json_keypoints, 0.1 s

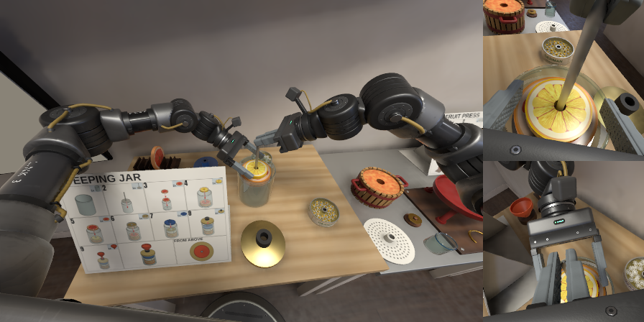R 524 -10 272, 27 78 -56, 94 -33 -1, 8. L 525 -3 168, -29 -82 -49, -95 33 0, 91. Base. Head 5 45. Camera 131 7 579, 70 6 -71, 9 -100 0
{"right": {"points": [491.2, -104.0, 339.2, 510.4, -5.6, 271.9, 536.8, -14.8, 271.8]}, "left": {"points": [558.9, 95.9, 226.9, 472.2, 15.2, 168.2, 576.9, -20.9, 167.6]}, "base": [0.0, 0.0, 0.000], "head": [0.091, 0.789]}

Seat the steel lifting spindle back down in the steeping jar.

{"right": {"points": [490.5, -105.3, 306.8, 513.5, -8.0, 239.7, 532.4, -14.6, 239.6]}, "left": {"points": [563.6, 111.4, 239.7, 477.0, 30.7, 180.9, 581.7, -5.4, 180.5]}}
